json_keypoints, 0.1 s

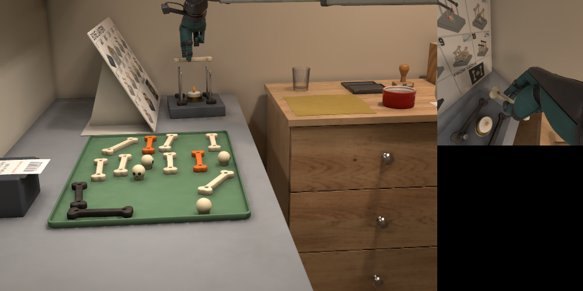R 854 -271 158, 1 0 -100, 55 -83 0, 9, tips 14 35 121, 23 60 122, 6 60 123, -8 29 64, -17 31 57. Base. Camera 110 1231 431, 38 -87 -31, -92 -39 -2
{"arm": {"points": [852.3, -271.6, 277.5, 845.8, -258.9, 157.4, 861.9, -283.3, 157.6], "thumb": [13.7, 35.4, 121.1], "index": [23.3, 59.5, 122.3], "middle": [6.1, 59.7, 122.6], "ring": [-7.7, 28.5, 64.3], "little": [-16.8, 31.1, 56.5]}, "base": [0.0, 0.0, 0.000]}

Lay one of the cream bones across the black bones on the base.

{"arm": {"points": [852.9, -271.7, 275.0, 848.6, -263.0, 155.0, 859.3, -279.9, 155.0], "thumb": [13.7, 43.6, 118.2], "index": [22.3, 56.2, 121.6], "middle": [5.5, 54.5, 120.5], "ring": [-7.9, 28.8, 63.1], "little": [-16.3, 31.2, 57.3]}, "base": [0.1, -0.1, 0.000]}
